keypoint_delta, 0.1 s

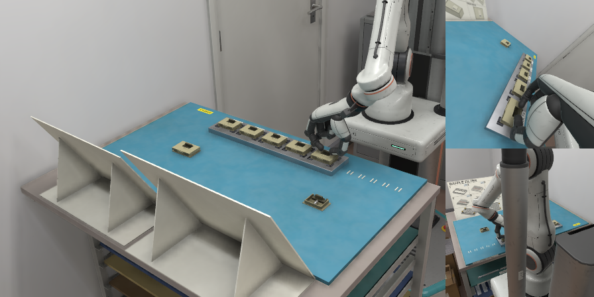R 249 861 1444, -1 100 1, -69 -1 72, 11, tips 24 43 155, 26 86 157, 9 64 90, -14 60 80, -31 59 72. Base. Camera 904, -4 50 87, 100 7 0

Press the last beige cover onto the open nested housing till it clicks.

R499496501504501495497501503t500498500i499506500m500499508r500498509l500498505 B500500500
